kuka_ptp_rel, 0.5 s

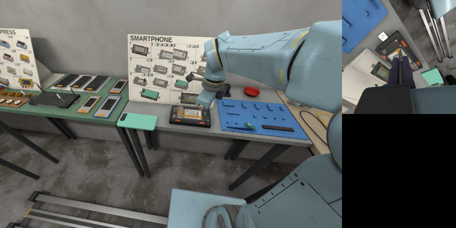R joints -5 -1 14 109 -26 87 108, 388 111 101, -1 -1 -100, -91 41 0, 7. Torso joints 258. Base. Head 8 46. Camera 20 196 427, 69 10 -72, 14 -99 0

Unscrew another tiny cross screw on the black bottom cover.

PTP_REL {A1 0.16, A2 0.02, A3 0.07, A4 1.01, A5 0.55, A6 -1.52, A7 12.24}
GRIP(0.0)
